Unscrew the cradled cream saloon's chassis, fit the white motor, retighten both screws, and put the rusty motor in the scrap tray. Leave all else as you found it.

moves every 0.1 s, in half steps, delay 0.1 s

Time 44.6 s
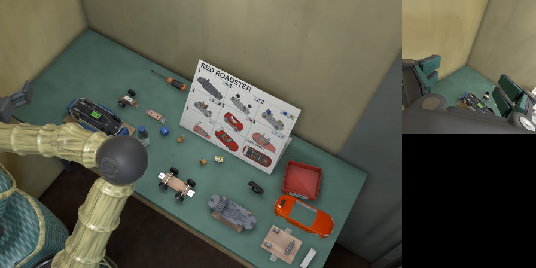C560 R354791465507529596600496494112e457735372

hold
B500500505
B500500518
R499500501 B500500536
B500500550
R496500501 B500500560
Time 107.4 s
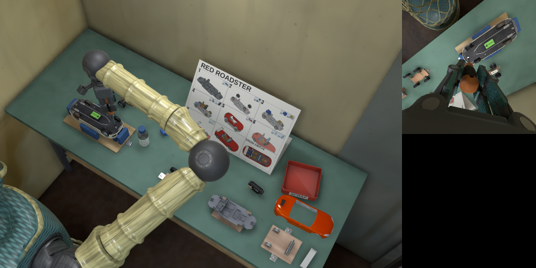C560 R422837480501600502496498600028e509782395

R498498501501606502500
R497498499500606500500
R497500499500608500500
R498500501500606500500e478460490
R500498500500606500500
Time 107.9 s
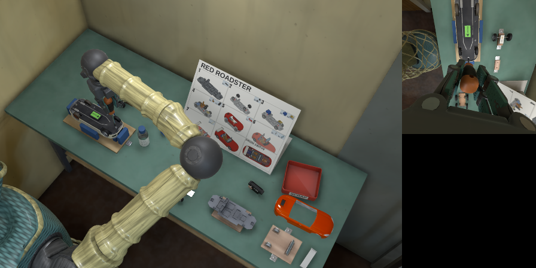C560 R422837480502600501583497556028e503770392

R500498500500606500500
R497498499500606500500
R497498499500606500500
R498500501500608500500
R498498501501608502500
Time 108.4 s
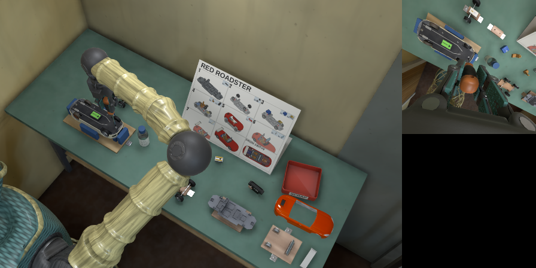C560 R422837480502600498591497460028e495757388

R500498500501606502500e464458483
R500498500500606500500
R498500501500606500500
R497498499500606500500
R497498499500606500500
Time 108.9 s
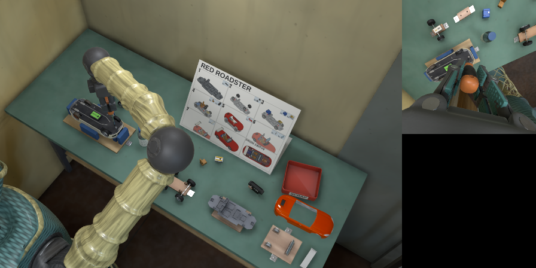C560 R422837480500600498513498401028e484744384

R500498500500602500500
R500500500500568500500
R500498500500526500500
R500500500
hold
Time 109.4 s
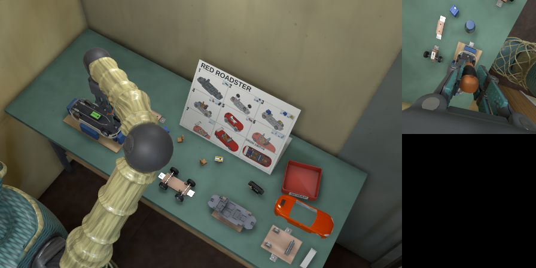C560 R422837480498600499453498412028e472734380

hold
hold
R503506501500502500500
R505514502500504500500
R503516503
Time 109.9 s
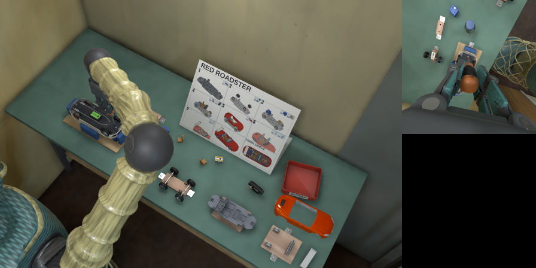C560 R422838480498600499453498412028e472734380

R503516501500498500500
R500510500500476500500
R500504500500450500500
R500502500500424500500
R500502500501406502500
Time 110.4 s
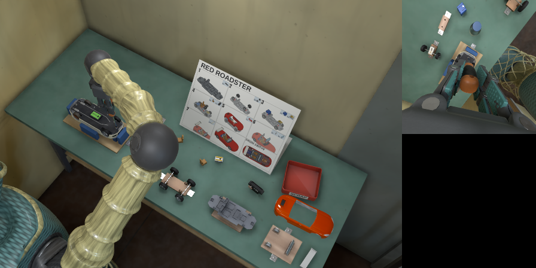C560 R422840480500600498476498403028e475737382

R502502499501398502500
R502502499501398502500
R500502500500398500500e554556518
R500502500500398500500
R500502500500398500500
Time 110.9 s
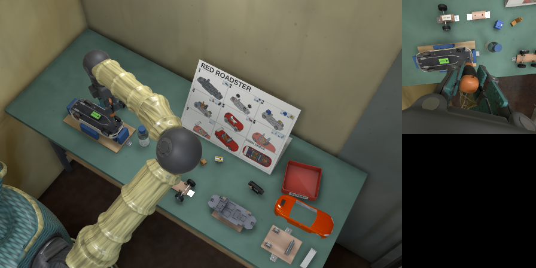C560 R422840480502600498566497425028e489750387

R502502499501398502500
R502502499501398502500
R501502502500400500500
R501502502500398500500
R500502500502398499500
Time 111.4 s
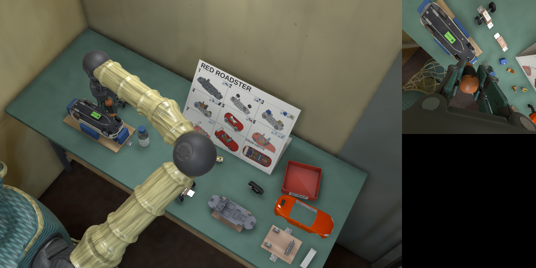C560 R422840480503600499599497511028e499763390

R500502500503398501500
R500502500501398502500
R501502502500398500500e527550512
R498502501503398501500
R500502500503398501500
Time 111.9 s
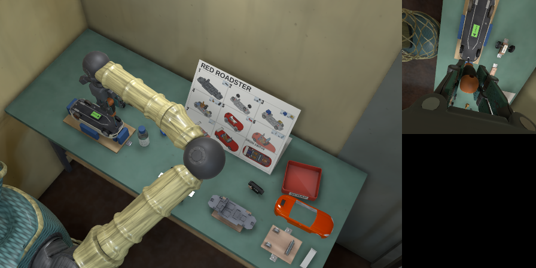C560 R422840480503600501547498588028e505775394

R500502500501398502500
R499502503501398502500
R498502501501398502500
R498502501501398502500
R498502501501398502500e516546511
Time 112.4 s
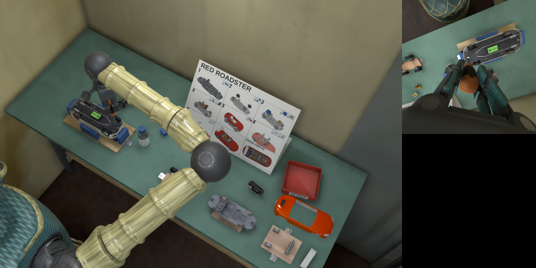C560 R423840480500600502454498589028e510785396

R498502501501398502500
R500502500501400502500
R499502498501398502500
R497502499500404500500
R498502501500442500500e505528511
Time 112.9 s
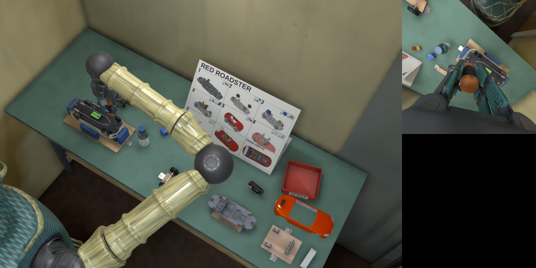C560 R423840480499600501401498513028e513795399

R498502501499480503500
hold
hold
R497492499500500500500
R497482499500508500500
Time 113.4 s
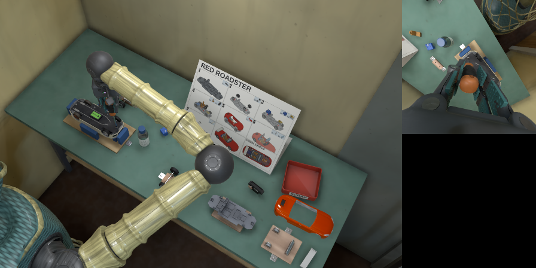C560 R423840480498600501400498496028e513799401

R499484498501544502500
R499492498501582502500
R500496500498600501500
R498496501498604501500
R498496501500602500500e490462487
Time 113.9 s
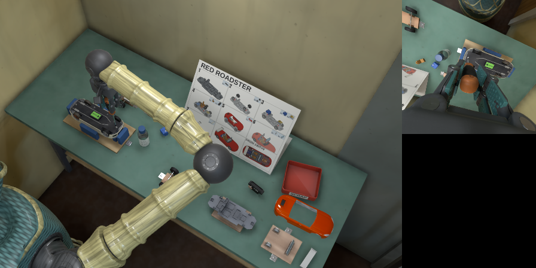C560 R423837480498600501416498555028e512792398

R498494501500604500500
R500496500500604500500
R498498501500604500500e486462489
R497500499500606500500
R500500500500606500500
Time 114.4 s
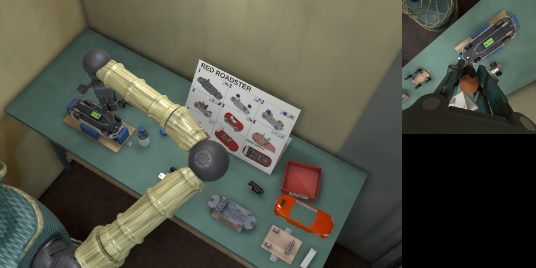C560 R422837480501600502500498600028e508781395

R499498498500606500500
R497498499501606502500
R498498501500606500500e480460489
R500498500500606500500
R498500501500604500500
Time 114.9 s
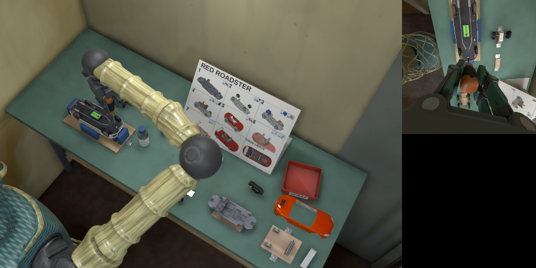C560 R422837480502600500585498552028e503769391

R497498499500606500500
R497498499500606500500
R500498500500604500500
R500498500500606500500
R498498501500606500500e465456485
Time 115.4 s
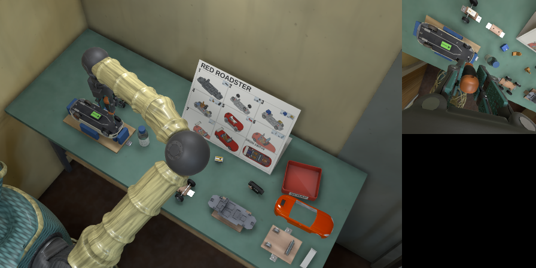C560 R422837480502600498590498456028e494756388

R498500501500606500500
R500500500500606500500
R497498499500606500500
R497498499500604500500
R498498501500570500500
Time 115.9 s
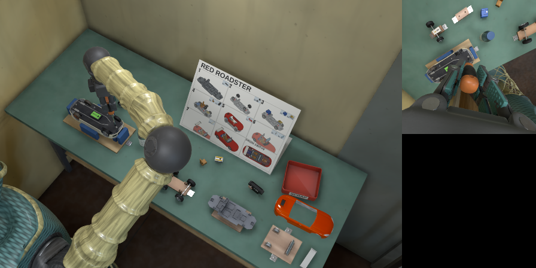C560 R422837480500600498510498400028e482743383

R500498500500526500500
hold
hold
R501506502500496500500
R503514503500492500500
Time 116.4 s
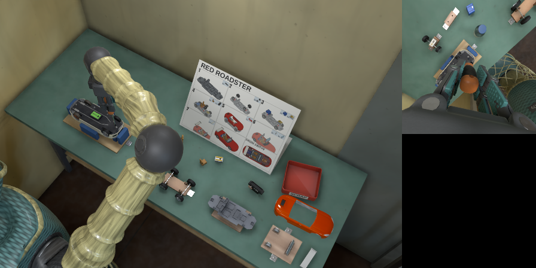C560 R422837480499600498488498401028e477738381

R503518501
R500516500500494500500
R497508499502476499500
R498502501500450500500
R501502502500424500500
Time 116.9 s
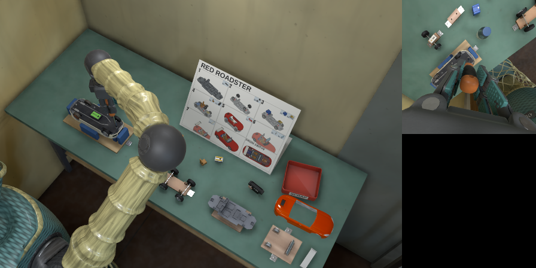C560 R422840480500600498505498400028e479740383

R503504501501404502500
R502502499501396502500
R502502499501394502500
R500502500500396500500
R500502500502396499500
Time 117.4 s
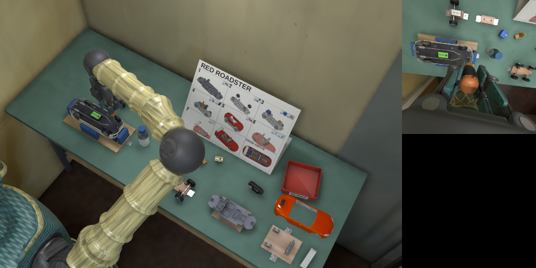C560 R423840480502600498582497443028e491752387

R502502499502394499500
R503502501501396502500e539554514
R503502501500396500500
R501502502502396499500
R500502500502396499500
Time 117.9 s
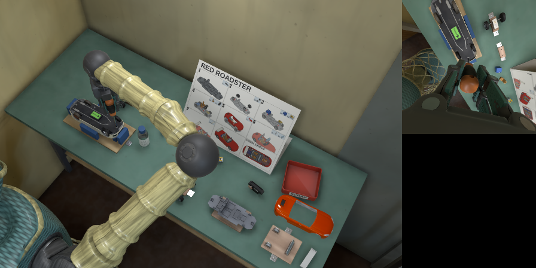C560 R423840480502600500593498537028e500765391

R501502502502396499500
R501502502503396501500e526550510
R501502502503396501500
R500502500503394501500
R500502500503396501500
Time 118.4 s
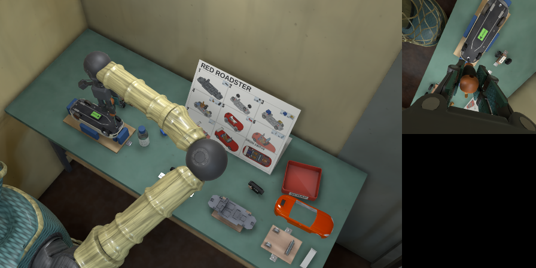C560 R423840480501600502519498598028e507777394

R498502501502396499500
R499502503500396500500e515546515
R499502503501396502500
R500502500501396502500
R499502498503396501500
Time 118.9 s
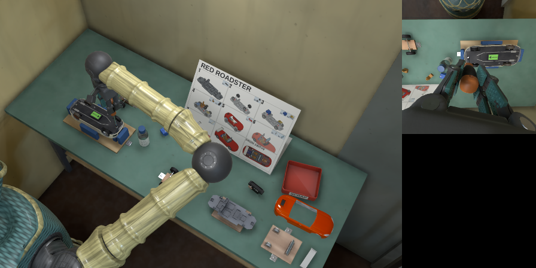C560 R423840480499600502428498569028e511788397

R498502501500396500500
R500502500500398500500e506540515
R500502500501404502500
R500502500501440502500
R500502500500478500500
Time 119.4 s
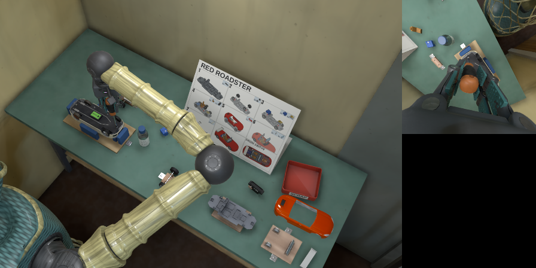C560 R423840480497600501401497485028e513798400

hold
hold
R499492498
R497484499498508501500
R498484501498544501500
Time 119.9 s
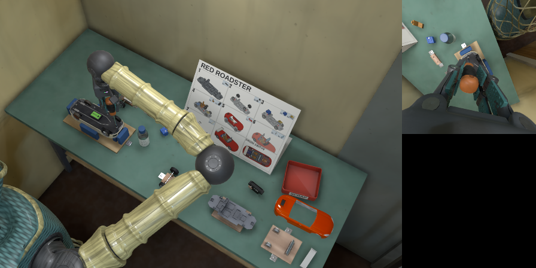C560 R423839480497600501402498481028e513799400

R500492500500584500500e495470489
R500494500500600500500e494466487
R500494500500602500500
R500496500500604500500
R497496499500602500500
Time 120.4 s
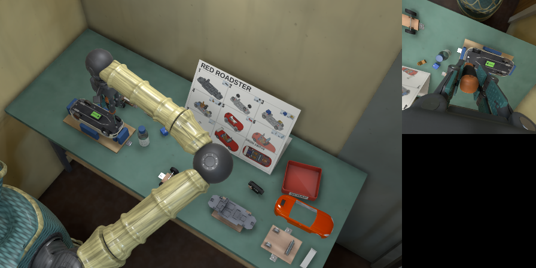C560 R423837480499600502419498558028e512790398

R499496498500602500500e488464488
R500498500500604500500
R500500500501604502500
R497498499501602502500
R497498499498604501500
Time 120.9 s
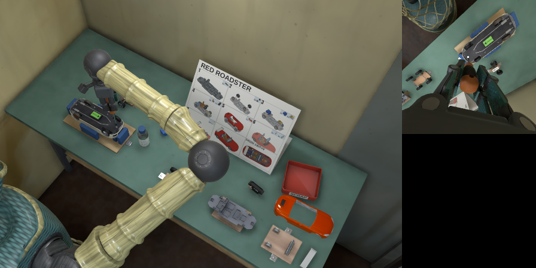C560 R423837480501600503503497600028e508779394

R498500501498606501500e479460492
R500500500500608500500
R499498498500608500500
R499498498500608500500
R498500501500608500500
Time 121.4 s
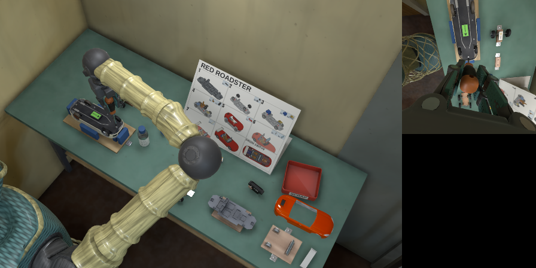C560 R423836480502600500587498550028e502767390

R500498500500584500500e478468490
R502498499500540500500
R500500500
hold
hold
